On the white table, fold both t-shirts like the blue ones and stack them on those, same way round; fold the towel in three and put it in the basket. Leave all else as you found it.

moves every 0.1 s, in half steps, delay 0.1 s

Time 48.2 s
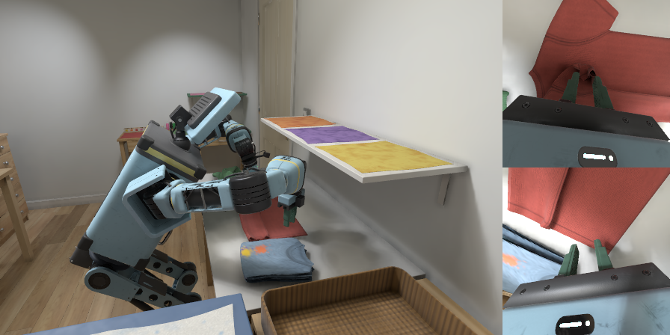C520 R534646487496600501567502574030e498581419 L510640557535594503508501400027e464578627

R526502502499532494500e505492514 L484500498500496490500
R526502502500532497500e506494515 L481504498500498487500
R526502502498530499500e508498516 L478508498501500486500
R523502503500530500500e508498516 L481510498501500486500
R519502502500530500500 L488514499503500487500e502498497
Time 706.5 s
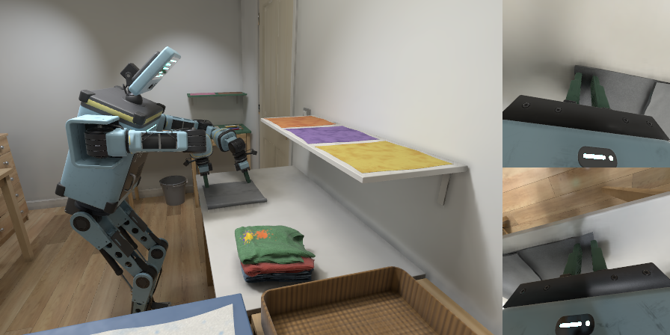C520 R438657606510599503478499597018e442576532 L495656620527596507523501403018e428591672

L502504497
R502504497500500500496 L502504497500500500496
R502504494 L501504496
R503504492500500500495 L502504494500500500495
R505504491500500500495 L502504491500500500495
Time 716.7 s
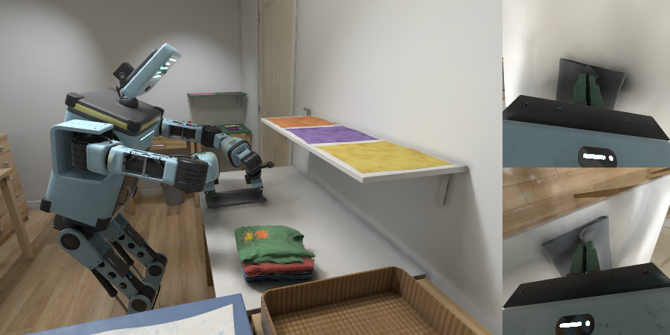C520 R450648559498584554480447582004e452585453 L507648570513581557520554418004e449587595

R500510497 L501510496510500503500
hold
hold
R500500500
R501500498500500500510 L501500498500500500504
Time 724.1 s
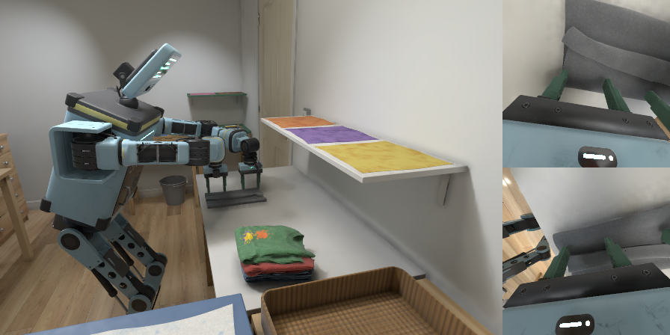C520 R455650573500600500597500523066e450578498 L498649581500600500403500477066e441586633

hold
hold
hold
R501506498 L498508499
R501512498 L496514495500502500500
R501514496 L498514493
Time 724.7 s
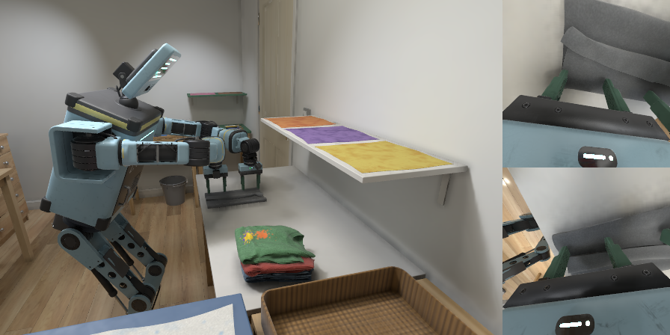C520 R455651573500600500597500523066e449578498 L497651581500600500403500477066e441586632

R502510494 L501510493
R502508494 L499506492
R502504494 L500504490
R503502490 L503502487
R504500485 L504502485
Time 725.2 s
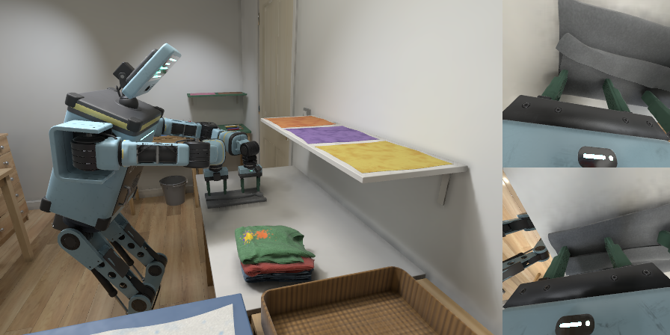C520 R456653571500600500597500523066e450579496 L498653578500600500403500477066e441588630

R503500482 L503500482
R505502481 L503500482
R505502481 L505500481
R504500478 L506500479
R504500478 L504500478500500500497
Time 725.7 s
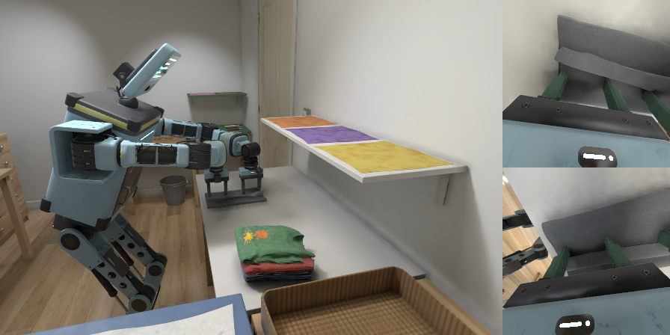C520 R457653566500600500597500523066e452579491 L499653573500600500403500477066e443588626

R507500478 L506500479500500500496
R506500479 L506500479
R505500481 L506500479498500499503
R503500480 L505500481
R503500480 L503500480
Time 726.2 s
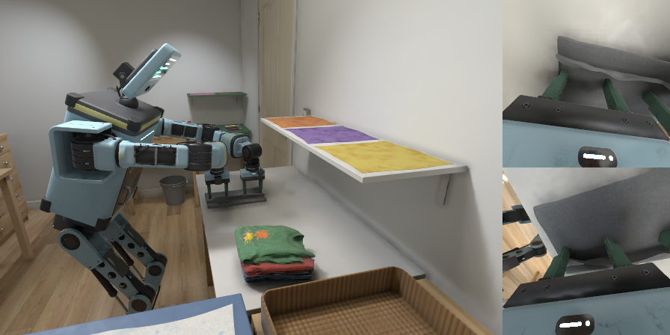C520 R458653560500600500597500523066e453578485 L500653567500600500403500477065e445588621

R506500479 L505500481
R505498481 L505500481e508492481
R505498481 L505498481
R505498481 L505498481
R505500481 L505498481
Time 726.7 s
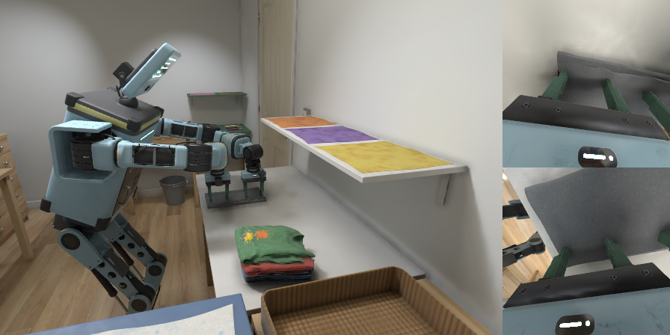C520 R460653555500600500597500523066e454577480 L502653562500600500403500477065e446587616

R505498481 L505496481
R503496482 L503494482
R503494482 L502494484
R501492486502502501497 L504494485
R503492487 L504492488
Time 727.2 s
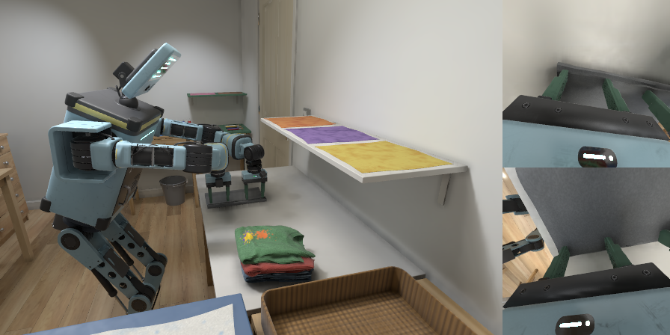C520 R461652550500600500597500523063e454576475 L503651557500600500403500477065e448587611

R504490488500500500500 L503490490
R503488490 L503490490
R502486491 L503488490
R502486491 L502486491
R502486494500500500503 L501486493
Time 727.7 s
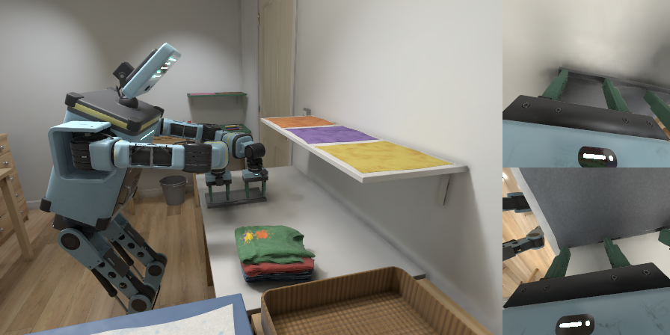C520 R461648547500600500597500523063e455574472 L503648554500600499403500477065e448586609

R501488496 L502488494
L502492497
hold
hold
R500500500
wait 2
R491498508500500500496 L502498514502500501497
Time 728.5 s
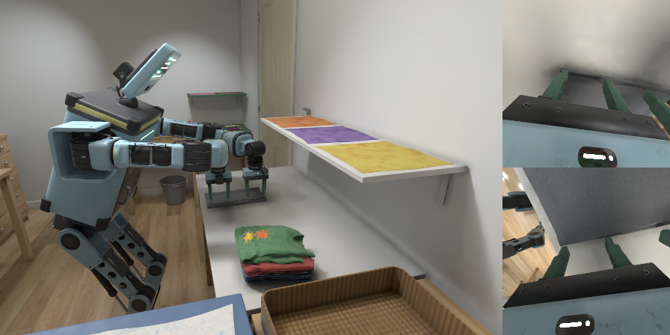C520 R462647546500600500597500523066e455573471 L504646554500600499403500477065e449585608

R482494517500500497493 L505494529500500503494
R477494520 L507494536
R476496522500500497496e500490520 L507496536499500504496
R477496523501500496500 L506498535
R476498524501500496497 L507496536500500503497
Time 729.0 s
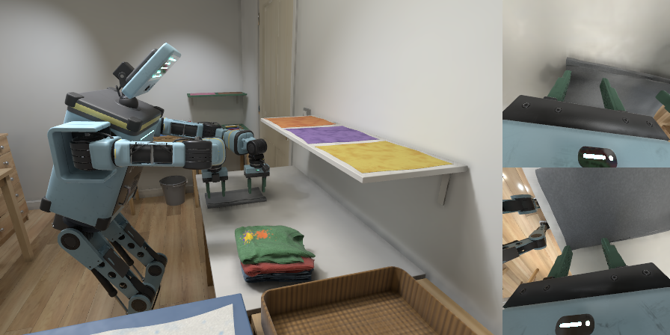C520 R456646551502600500597498523055e455572476 L505645562497600499403497477055e448584613

R476500524501500496500 L506498538499500504500
R475502526501498496500 L506502538499500504500
R474512528502500494500 L506512535499498507500
R475522526502500494500 L507522533499498507500
R482528517501500496500 L504528524498500506500
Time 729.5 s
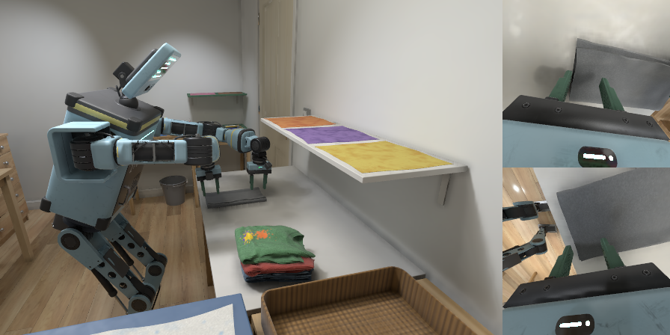C520 R449647558507600502597492523052e454573483 L507646572492600499403492477052e447585616

R493530509501500496500 L502528514499500504500
R496530505 L502530504
R499528502 L500530500e501506493
R500518500 L500518500
hold
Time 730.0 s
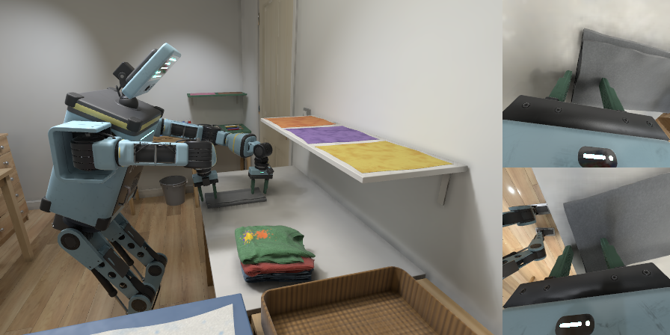C520 R448655560510599502597490523052e453577486 L507654574490599498403490477052e447588614

hold
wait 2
R501502498 L500502500
L498504499
R500504500 L498504499
L500504500
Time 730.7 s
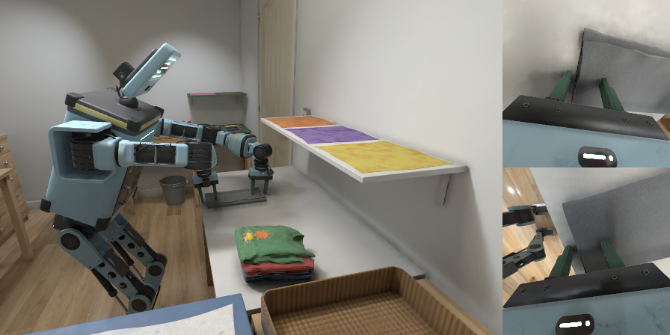C520 R448655560510599502597490523052e453577485 L507655574490599498403490477052e447588614

R500504500 L500504500
R502502501500500500494 L500504500500500500495
R503502500 L498502499
R504502501500500500490 L496502499500500500494
R504502501 L496502499
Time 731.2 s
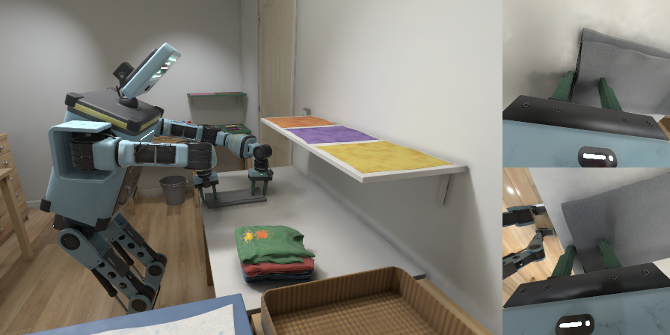C520 R448656560510599502597490523041e453577485 L507655574490599498403490477041e447588614

R504502501500500500494 L496502499500500500494
R506502502 L496502499
R504502501500500500495 L496504499500500500495
R504502501 L496504499
R504504501499500502494 L496502499500500500494
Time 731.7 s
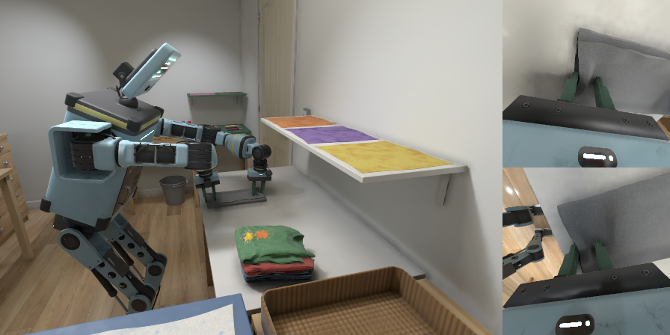C520 R449656560511599503597489523031e453577486 L505656574490599498403489477030e446589615

R506502502 L494502501
R504502501500500500495 L497502500500500500495
R506502499500500500500 L496504499
R504504501499500502494 L497504500500500497494
R504502501 L496504499
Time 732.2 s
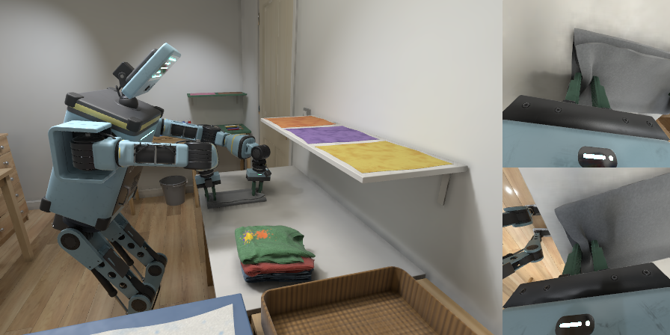C520 R451656561511599502597489523016e453577486 L504656573489599498403489477015e446589617

R503502500500500500494 L497502500500500500494
R504504501 L497504500
R504504501500500503494 L497504500500500500494
R506504502500500503494 L494504501500500500494
R504506501 L494506501
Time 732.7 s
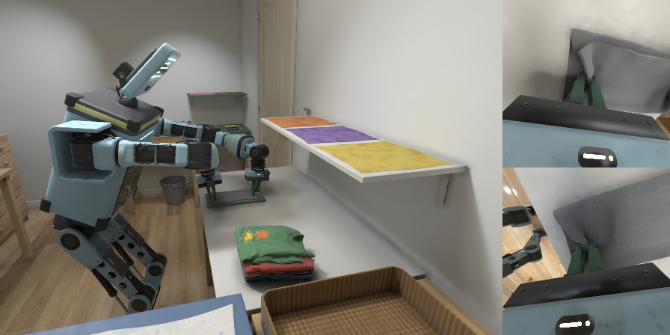C520 R452655561511599502597489523008e453577486 L503655573489599498403489477008e446589618

R503504500 L497504500
R503504500
R503504500
hold
R501502498
L500504500
hold
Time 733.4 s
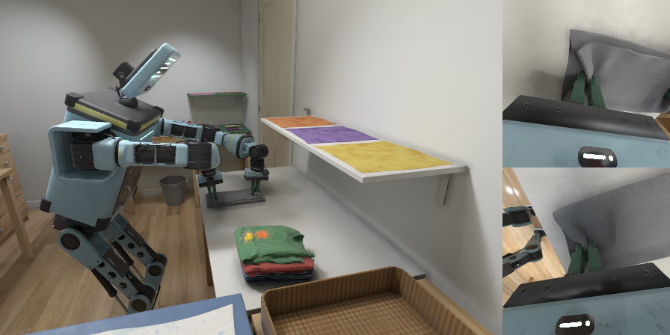C520 R453655561510599502597490523008e453577486 L502655573490599498403489477008e445589619

hold
R497502500500500500503 L503502502500500500503
R493502499500502500514 L508500503500500500515
R491500498 L509498502
R491498498500500500510 L509496502501500498509
R491498498 L510496503
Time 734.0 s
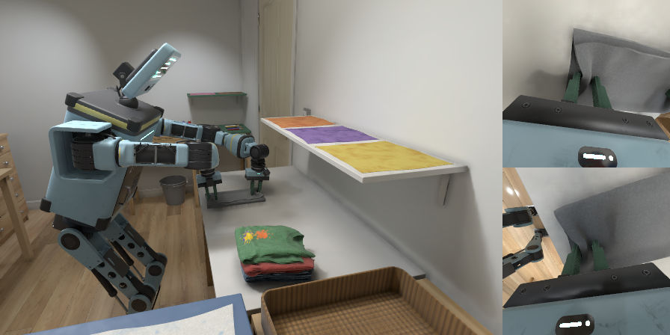C520 R451655561510599502597490523029e453577486 L504654573490599498403489477030e446588618

R491498498500500500509 L512496501500500500509
R491498498 L512496501
R491496498500500500509 L509498502500500500509
R490496497 L509498502
R490498497 L509498502
